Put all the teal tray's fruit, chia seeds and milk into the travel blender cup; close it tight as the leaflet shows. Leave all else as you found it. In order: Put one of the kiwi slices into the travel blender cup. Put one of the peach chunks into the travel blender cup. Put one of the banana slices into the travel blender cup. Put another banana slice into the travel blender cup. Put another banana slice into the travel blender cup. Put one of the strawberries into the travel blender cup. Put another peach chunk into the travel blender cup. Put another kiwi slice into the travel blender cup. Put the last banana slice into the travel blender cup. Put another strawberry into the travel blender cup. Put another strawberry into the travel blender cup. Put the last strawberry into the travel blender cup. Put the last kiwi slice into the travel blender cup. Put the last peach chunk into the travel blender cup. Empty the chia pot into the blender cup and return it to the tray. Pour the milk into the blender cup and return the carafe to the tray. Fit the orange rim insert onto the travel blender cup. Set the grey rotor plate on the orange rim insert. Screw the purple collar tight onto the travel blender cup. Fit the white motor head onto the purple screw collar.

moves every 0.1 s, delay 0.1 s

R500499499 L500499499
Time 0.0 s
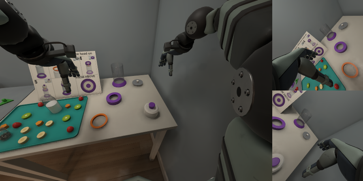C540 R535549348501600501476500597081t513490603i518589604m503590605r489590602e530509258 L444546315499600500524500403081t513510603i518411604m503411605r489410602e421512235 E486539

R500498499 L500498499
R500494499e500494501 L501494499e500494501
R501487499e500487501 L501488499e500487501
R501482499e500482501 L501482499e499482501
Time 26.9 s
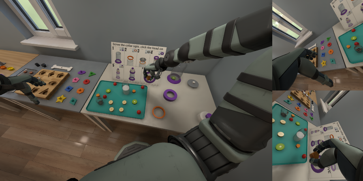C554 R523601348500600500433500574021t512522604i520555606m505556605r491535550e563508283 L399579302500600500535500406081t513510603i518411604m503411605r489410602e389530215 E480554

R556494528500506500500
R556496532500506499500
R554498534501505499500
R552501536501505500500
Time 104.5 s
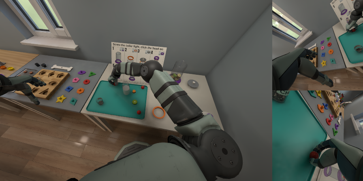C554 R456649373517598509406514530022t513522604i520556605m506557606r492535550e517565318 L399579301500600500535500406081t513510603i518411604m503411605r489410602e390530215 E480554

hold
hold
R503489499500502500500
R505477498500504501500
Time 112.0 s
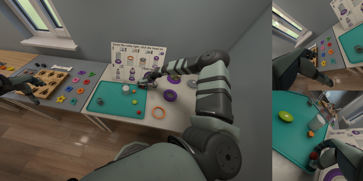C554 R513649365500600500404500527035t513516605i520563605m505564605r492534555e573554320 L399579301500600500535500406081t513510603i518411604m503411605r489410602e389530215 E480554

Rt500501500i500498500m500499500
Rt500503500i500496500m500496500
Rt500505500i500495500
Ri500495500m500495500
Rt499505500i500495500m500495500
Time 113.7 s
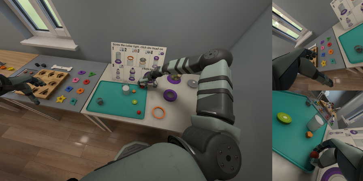C554 R514646365500600500405500530022t513522605i520556606m505558605r492534551e574553319 L399579301500600500535500406081t513510603i518411604m503411605r489410602e389530214 E480554

R517452505500512500500e520476481
R526448508500513500500e523477477
R534449511500513499500e522480476
R540452514500512499500e519484478
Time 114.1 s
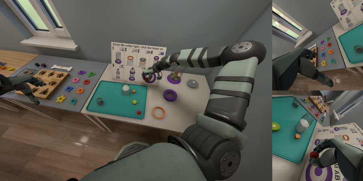C554 R523625368500600501412499547022t513522605i520556606m505557605r492535550e582542311 L399579301500600500535500406081t513510603i518411604m503411605r489410602e389530215 E480554

R543457516499512500500
R547461518500512500500
R550466518500512500500
R554473519500513500500
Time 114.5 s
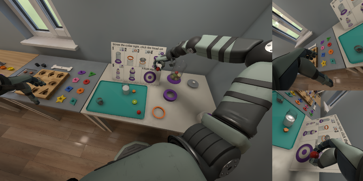C554 R543606376500600500422499562022t513522605i520556606m505557605r492535550e591537301 L399579302500600500535500406081t513510603i518411604m503411605r489410602e389530215 E480554

R557481520500514499500
R558491521500514499500
R558500521500513500500
R556508520500513500500
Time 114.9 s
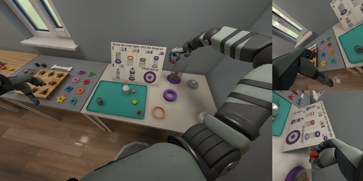C554 R568600385500600500437500578022t513522605i520556606m505557605r492535550e594536298 L399579302500600500535500406081t513510603i518411604m503411605r489410602e389530215 E480554

R549513517500512499500
R533515511500510499500
R518515506501509500500
R506508501501505500500
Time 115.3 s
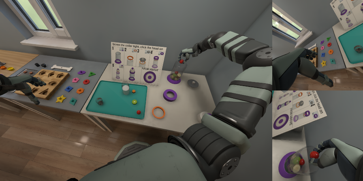C554 R586606392500600499451500587022t513522605i520556606m505557605r492535550e594542302 L399579302500600500535500406081t513510603i518411604m503411605r489410602e389530215 E480554

R501502499
hold
hold
hold
hold
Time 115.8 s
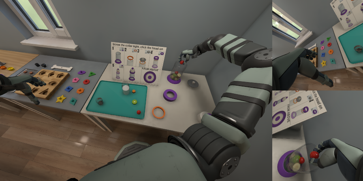C554 R587608392500600500453500588022t513522605i520556606m505557605r492535550e595544302 L399579302500600500535500406081t513510603i518411604m503411605r489410602e389530215 E480554

R498498498
R498498497
hold
hold
hold
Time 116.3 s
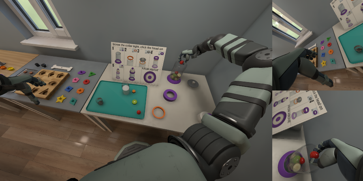C554 R587607392500600500453500588022t513522605i520556606m505557605r492535550e595544302 L399579302500600500535500406081t513510603i518411604m503411605r489410602e389530215 E480554

R500498499t500503500i500498500m500499500
R500497499t501500500i500499500m500499500
R499496498t500499500i500501500m500501500
R499495498
R500494499t500499500i500502500m500502500
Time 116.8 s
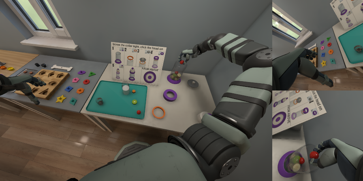C554 R587607392500600500453500588025t513520605i520557606m505558605r492535550e595543301 L399579302500600500535500406081t513510603i518411604m503411605r489410602e389530215 E480554

R499493499i500502500m500502500
R495491497500494500500t500495500i500505500m500505500
R489490493500487500500t500492500i500508500m500508500r500499503
R475493487500483500500i500508500r500499504
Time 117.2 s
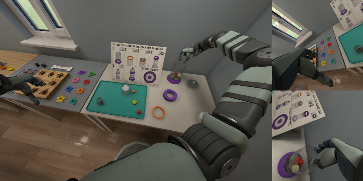C554 R585603392500600500448500585030t513518605i520560606m505562605r492535550e594542301 L399579302500600500535500406081t513510603i518411604m503411605r489410602e389530215 E480554

R460497481500481500500m500504500r500499504
R453502477500482500500m500501500r500500503e501495495
R451505476500483500500e501497497
R455507476500482500500
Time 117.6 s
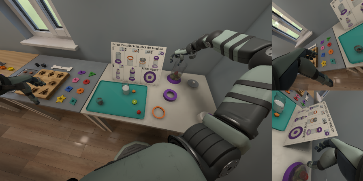C554 R568603384500600500427500568042t513512605i520567606m505567605r492534555e595539300 L399579302500600500535500406081t513510603i518411604m503411605r489410602e389530215 E480554

R459509474500480500500
R461510470500479500500
R462511466500479500500
R462512462500479501500
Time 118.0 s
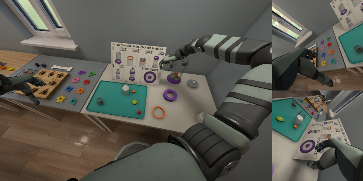C554 R550608372501600500409501542042t513512605i520567606m505567605r492534555e594537299 L399579302500600500535500406081t513510603i518411604m503411605r489410602e389530215 E480554

R462514458500479501500
R463515455500480500500e499500501
R465516452500481500500
R467517451500482500500
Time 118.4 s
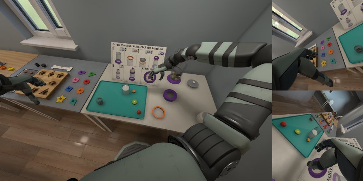C554 R533615353501600500401500512042t513512605i520567606m505567605r492534555e593536299 L399579302500600500535500406081t513510603i518411604m503411605r489410602e389530215 E480554

R468516451500483500500
R468517449499484501500
R470518450499485501500
R471520452500483500500
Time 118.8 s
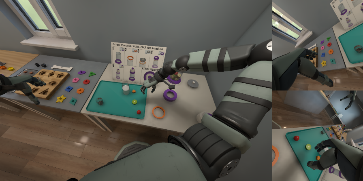C554 R519623331500600500401500486042t513512605i520567606m505567605r492534555e590535301 L399579302500600500535500406081t513510603i518411604m503411605r489410602e389530215 E480554

R472521454500481500500
R477520463500480500500
R483519473500480501500
R491516483499483501500
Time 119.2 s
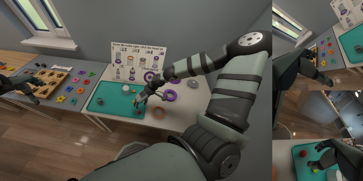C554 R507632313501600501409501458042t513512605i520567606m505567605r492534555e579535308 L399579302500600500535500406081t513510603i518411604m503411605r489410602e390530215 E480554

R497511493500488500500
R500505498500494500500
hold
R501499499
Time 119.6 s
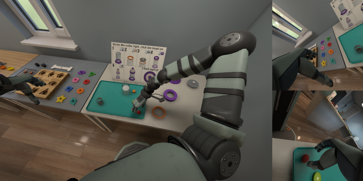C554 R506636310500600500417500444042t513512605i520567606m505567605r492534555e571537313 L399579302500600500535500406081t513510603i518411604m503411605r489410602e389530215 E480554

hold
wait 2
R501500500
R502500500
R502500500
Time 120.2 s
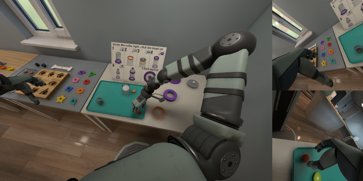C554 R506636311500600500417500445042t513512605i520567606m505567605r492534555e572537313 L399579302500600500535500406081t513510603i518411604m503411605r489410602e389530215 E480554

hold
hold
hold
R499511499
R498523499
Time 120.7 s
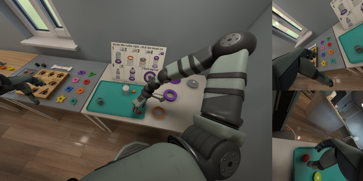C554 R506637311500600500417500445042t513512605i520567606m505567605r492534555e572537313 L399579302500600500535500406081t513510603i518411604m503411605r489410602e389530215 E480554

R498526500
R500521500e495517510
R501512499
R501503499
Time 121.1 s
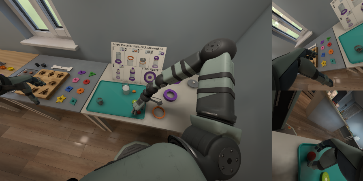C554 R505647311500600500417500445042t513512605i520567606m505567605r492534555e568544317 L399579302500600500535500406081t513510603i518411604m503411605r489410602e390530215 E480554

hold
hold
hold
R500501500
R500503499
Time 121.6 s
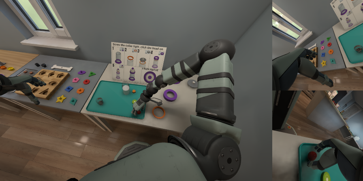C554 R505647311500600500417500445042t513512605i520567606m505567605r492534555e568545318 L399579302500600500535500406081t513510603i518411604m503411605r489410602e389530215 E480554

R501504499
R501504499
R500504499
R500503499
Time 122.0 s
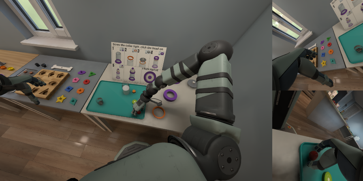C554 R505649311500600500417500444042t513512605i520567606m505567605r492534555e567546319 L399579302500600500535500406081t513510603i518411604m503411605r489410602e389530215 E480554

R501503500
R501499499
R501499499t499500500
hold
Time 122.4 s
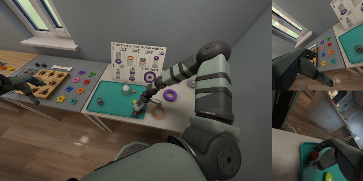C554 R505650311501600500417500444042t513512605i520567606m505567605r492534555e567547319 L399579302500600500535500406081t513510603i518411604m503411605r489410602e389530215 E480554

hold
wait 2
R501499500
R501498500501500501500t500502500i500498500m500498500
Rt500505500i500494500m500495500
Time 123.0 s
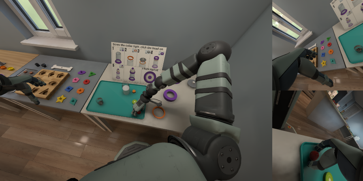C554 R505650311500600500417500444043t513512605i520567606m505567605r492534555e567546319 L399579302500600500535500406081t513510603i518411604m503411605r489410602e389530215 E480554

Rt500509500i500491500m500491500
Rt500511500i500489500m500489500
Rt500505500i500493500m500495500
Ri500497500m500495500
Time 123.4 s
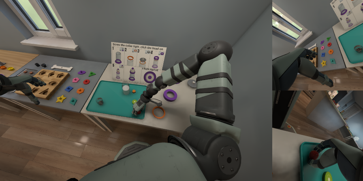C554 R505650311500600501417500445027t513519605i520559606m505559605r492534555e568546319 L399579302500600500535500406081t513510603i518411604m503411605r489410602e389530215 E480554

Rt501505498i500497498m500499499
Rt501507498i499496499m500498499r500500498
Rt501509498i499495499m500498499
Rm500497499r500500497
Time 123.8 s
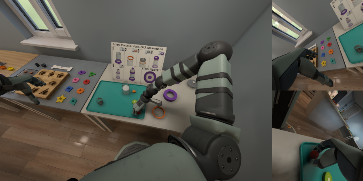C554 R505650311500600501417500444024t513520605i520557605m505556605r492534555e568546319 L399579302500600500535500406081t513510603i518411604m503411605r489410602e389530215 E480554

Rt500507499
Rr500500498
hold
R501498500i500495499r500501498
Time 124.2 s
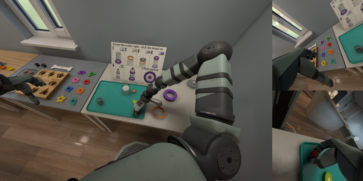C554 R505650311500600501417500444022t512521605i520557606m505556605r492534552e568546319 L399579302500600500535500406081t513510603i518411604m503411605r489410602e389530215 E480554

R501490500500504500500
R502480501500509500500
R507469506500514500500
R514460512500519500500
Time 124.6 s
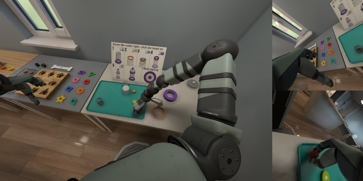C554 R506645311500600501413500450022t512521605i520556606m505556605r492535550e571543316 L399579302500600500535500406081t513510603i518411604m503411605r489410602e390530215 E480554

R522457519500521500500
R528457525500521500500
R532459530500519500500
R535461534500518500500e531497468
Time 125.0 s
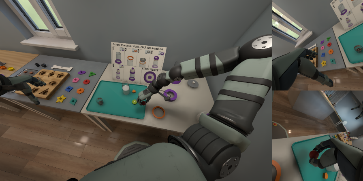C554 R514627320499600501402500479022t512521605i520556606m505556605r492535550e588535303 L399579302500600500535500406081t513510603i518411604m503411605r489410602e389530215 E480554

R537465537500518499500e525500473
R538468538500518499500t502507499r500500499
R539472538500518500500
R539475539500519500500e516516492
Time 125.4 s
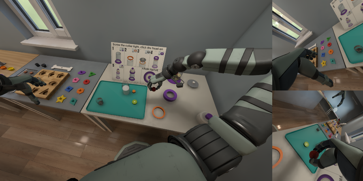C554 R530611336500600500400499507022t512521605i520556606m505556605r492535550e600535290 L399579302500600500535500406081t513510603i518411604m503411605r489410602e389530215 E480554

R540479540500520499500e516525500
R543482541500521499500e510521504
R544486543500522499500e504517509
R543492542500521499500e500516513
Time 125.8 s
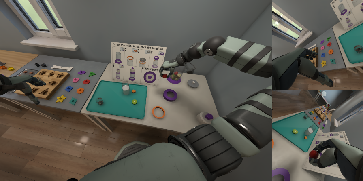C554 R548601354499600500407499537022t513521605i520556606m505556605r492535549e606543288 L399579302500600500535500406081t513510603i518411604m503411605r489410602e389530215 E480554

R543497542501520499500e495509514
R543501543501519499500e490500514
R543504543500518500500
R543508543500517500500
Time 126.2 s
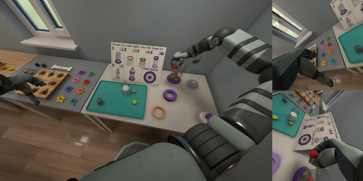C554 R568600373500600500423500564022t513521605i520556606m505556605r492535549e604547293 L399579302500600500535500406081t513510603i518411604m503411605r489410602e389530215 E480554

R538511538501518499500
R531513530501519499500
R520512519501516499500
R508509508501512500500
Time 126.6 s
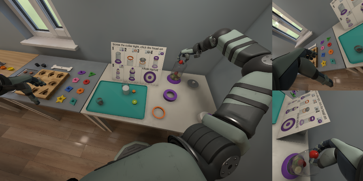C554 R585605390499600499444500583022t513521605i520556606m505556605r492535549e598548302 L399579302500600500535500406081t513510603i518411604m503411605r489410602e389530215 E480554

R502504501501507500500
hold
hold
hold
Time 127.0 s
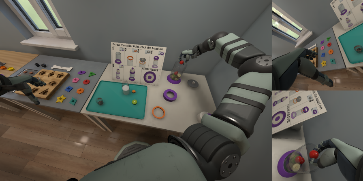C554 R587608392500600500454500589022t513521605i520556606m505556605r492535549e598550303 L399579302500600500535500406081t513510603i518411604m503411605r489410602e389530215 E480554

hold
hold
R498499498
Rm500499500
R499498498
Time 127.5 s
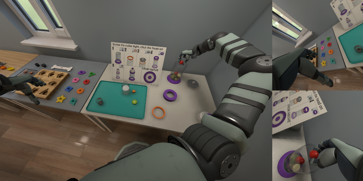C554 R587608392500600500453500588022t513521605i520556606m505556605r492535549e598550302 L399579302500600500535500406081t513510603i518411604m503411605r489410602e389530215 E480554

hold
hold
R500498498t501505499
R500497498t500502500i500498500m500499500
R500496499t500499500i500501500m500501500
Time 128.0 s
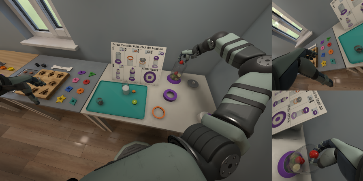C554 R587607392500600500453500589022t513521605i520557606m505556605r492535549e598549302 L399579302500600500535500406081t513510603i518411604m503411605r489410602e389530215 E480554

R499495499
R499495499t500499500i500501500m500501500
R498494497500499500500i500501500m500502500
R488493490500497500500t500497500i500503500m500503500
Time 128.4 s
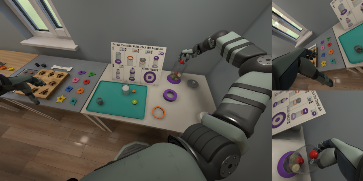C554 R587606392500600500453500588026t513520605i521558606m505557605r492535549e597549302 L399579302500600500535500406081t513510603i518411604m503411605r489410602e389530215 E480554

R475493482500495500500t500494500i500507500m500506500r500500502
R462500472500495500500t500492500i499509500m500509500r500499504
R452507465500496500500t500490499i499510499m500511499r500499504
R448512463500496500500i500507499m500509499r500499504
